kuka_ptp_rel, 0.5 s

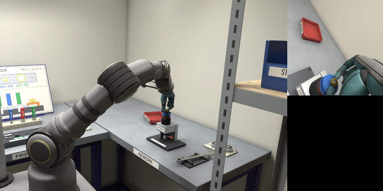R joints 52 44 84 91 -55 50 19, 563 76 141, -1 -1 -100, 94 33 -1, 9, tips 14 23 90, 15 53 91, 6 36 54. Torso joints 527. Base. Camera -156 -685 466, 60 77 -24, 80 -60 4

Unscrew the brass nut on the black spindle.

PTP_REL {A1 -31.25, A2 -2.91, A3 -23.53, A4 -13.12, A5 -9.21, A6 30.66, A7 58.13}
GRIP(4.9)
SET_thumb({thumb_x 0.1, thumb_y 4.3, thumb_z 0.0})
SET_index({index_x 0.1, index_y -2.8, index_z 1.0})
SET_middle({middle_x 0.0, middle_y -0.6, middle_z 8.0})
